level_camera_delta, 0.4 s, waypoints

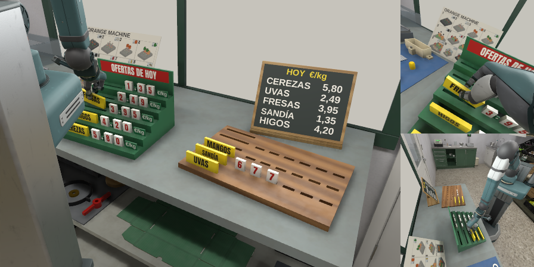R -374 437 1031, -33 92 20, 40 -5 92, 0, tips 16 38 124, 16 58 126, 7 44 66. Base. Camera 567, 1 49 87, 100 -2 0

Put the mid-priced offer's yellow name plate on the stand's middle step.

R500508500500499500500t501506498i501493498m500500500 B500500500
